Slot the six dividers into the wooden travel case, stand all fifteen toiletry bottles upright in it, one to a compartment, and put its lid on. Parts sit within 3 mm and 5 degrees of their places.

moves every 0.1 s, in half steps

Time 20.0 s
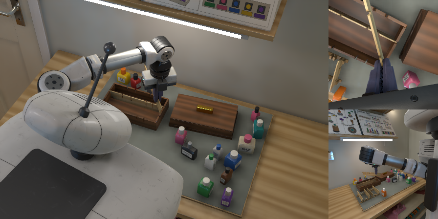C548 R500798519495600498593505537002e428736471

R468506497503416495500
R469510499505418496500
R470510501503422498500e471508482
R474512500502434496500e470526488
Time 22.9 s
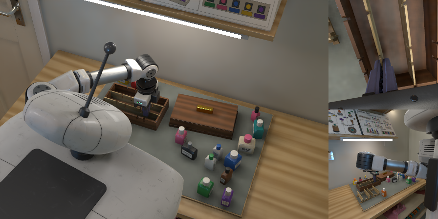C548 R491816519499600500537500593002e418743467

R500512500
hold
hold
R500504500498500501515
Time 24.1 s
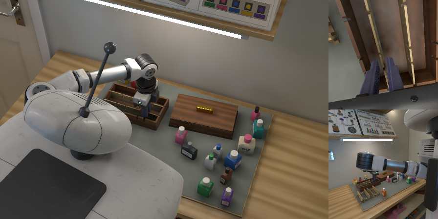C548 R491814519500600500537500593014e418743467

R491460492500514500500
R480468485500532500500
R469484473500554500500
R459496464500570500500
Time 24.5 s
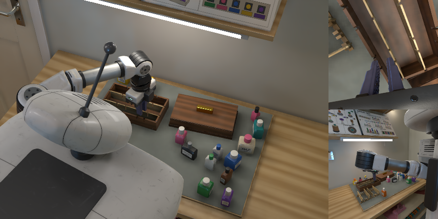C548 R486809514500600500563500577014e414740462

R454500460500580500500
R451500460500584500500e451522454
R450502458498584501500
R451502457498584501500
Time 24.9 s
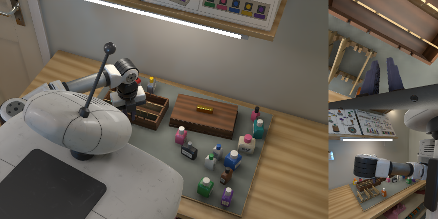C548 R475809505500600500597500526014e404744452

R452500459498582501500
R456502463500576500500
R463506468500564500500
R474510477498548501500
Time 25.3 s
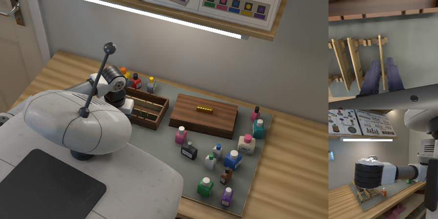C548 R467810498501600501597500478014e396747441

R483512485498530501500
R491510492500516500500
R496506498500506500500
hold
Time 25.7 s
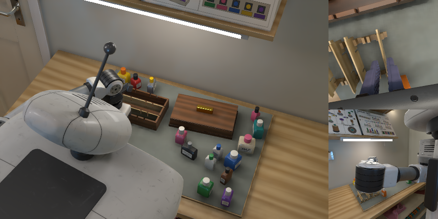C548 R465811496500600500593500463014e394749439

R500500500
hold
hold
R503516500
R504530499499500498500
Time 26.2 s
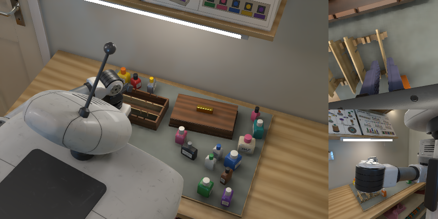C548 R465813496500600500593500463014e394750439

R502530499
R500522500
R500512500
hold
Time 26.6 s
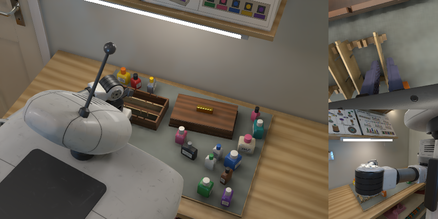C548 R465818496501600500593499463014e394752440

hold
hold
R500500500500500500486
hold
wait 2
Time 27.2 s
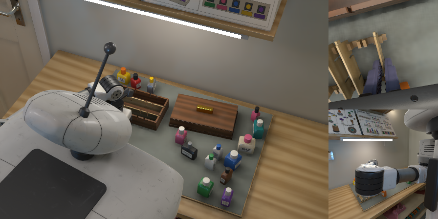C548 R465818496501600500593499463003e394752440

hold
hold
R500490500
R500476500
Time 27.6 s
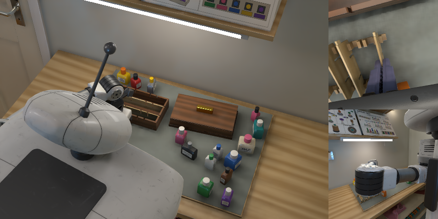C548 R465818496501600500593499463002e394752440

R507456505
R518436516
R534436534
R554456552e542486564
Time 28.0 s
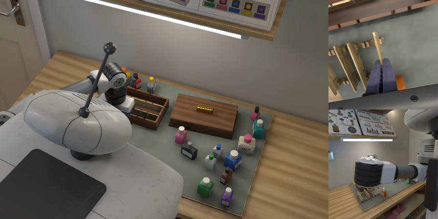C548 R469805500501600500593499463002e398746444

R566478565
R572488573
R574490574
R573492570
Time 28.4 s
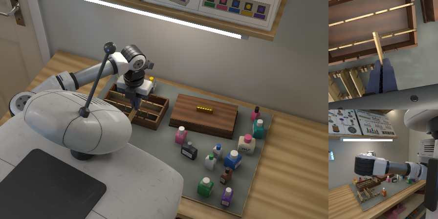C548 R484801515501600499593499463002e411745461

R562500560
R548510549
R530516532
R514520515
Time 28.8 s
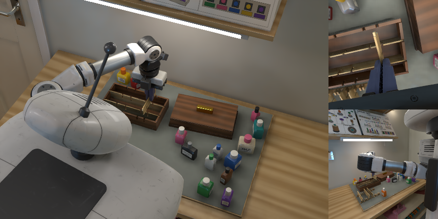C548 R494803526501600499593499463002e422746471

R504518505
R500514500
hold
R500504500
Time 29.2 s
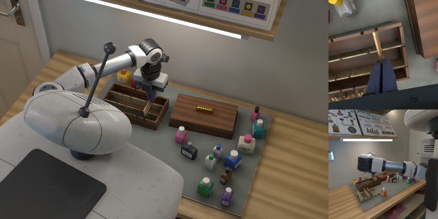C548 R495806526501600500593499463002e423747471

hold
R500500500
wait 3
R499500498
hold
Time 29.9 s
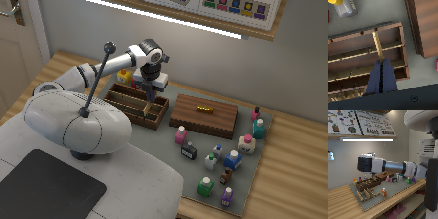C548 R495806526501600500593499463002e423747471

hold
hold
R500506500
R500512500
R500518500
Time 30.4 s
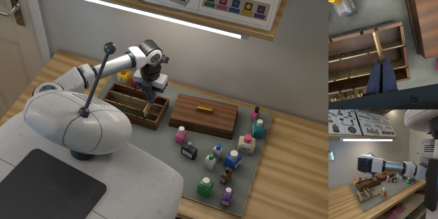C548 R495807526501600500593499463002e422748471

R500522500
R500528500
R500530500
R500530500
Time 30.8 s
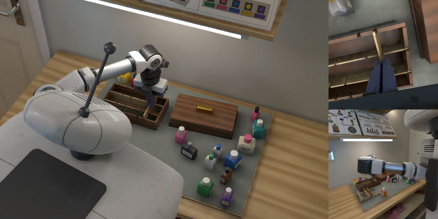C548 R495813526501600499593499463002e422750472

R500528500
R500522500
R500514500
hold
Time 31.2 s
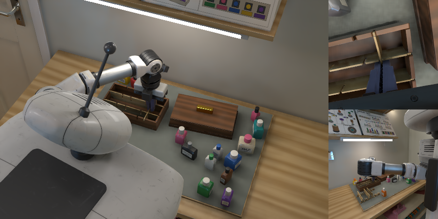C548 R495817526501600500593499463002e422752472

hold
R500502500500498500515
R500502500500498500512
R500502500500500500500
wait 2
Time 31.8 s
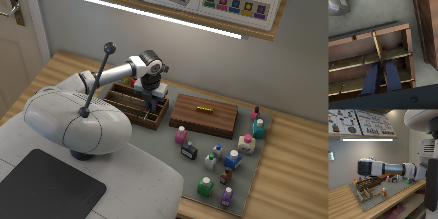C548 R495818526501600500593499463014e422753472

hold
R500492500
R500478500
R494466499
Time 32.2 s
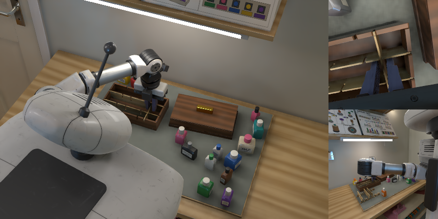C548 R495816526501600500593499463014e422752472

R482460496
R461468490
R434482483
R413494477
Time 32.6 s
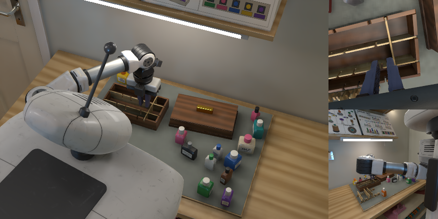C548 R487809524501600500593499464014e416748466

R403498474
R401500474
R401500474
R401500474e447510432
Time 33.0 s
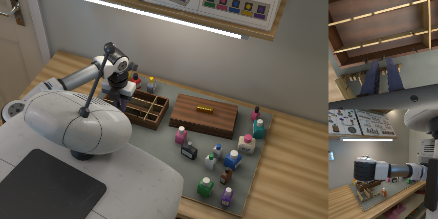C548 R465809518501600500593499464014e403748452

R401500474
R402502472
R405502476
R414502478
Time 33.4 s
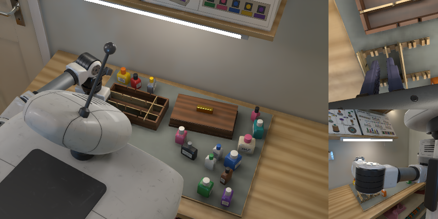C548 R444809512501600500593499463014e393750437

R430506481
R449510487
R469512493
R485510497
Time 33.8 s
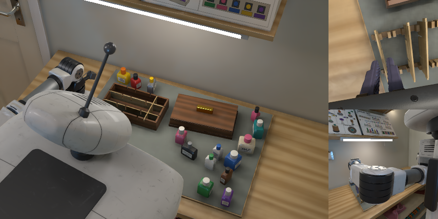C548 R433811509501600500593499463014e390751429

hold
hold
hold
R503508500
R506518501
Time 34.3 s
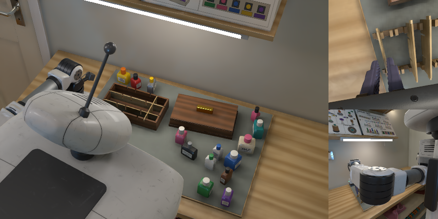C548 R432812509501600500593499464014e390752429

R506524501
R503526500
R500520500
R500514500
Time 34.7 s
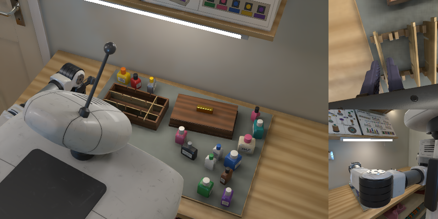C548 R433817509501600500593499463014e389754429

hold
hold
hold
R500500500500502500486
hold
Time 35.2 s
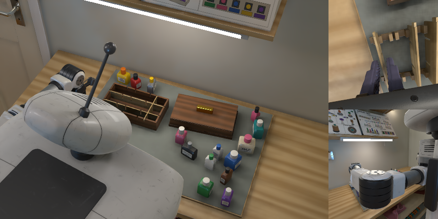C548 R433818509501600500593499463014e389754429

hold
hold
hold
hold
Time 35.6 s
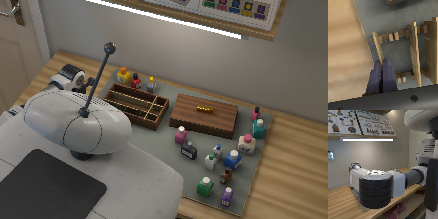C548 R433818509501600500593499463002e389754429

R500490500
R500472500
R511452504
R530436509
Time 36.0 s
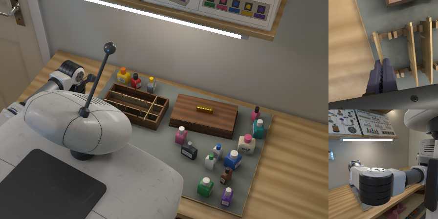C548 R434812509501600500593499463002e390752430

R555440518
R579460527
R594478533
R604488535
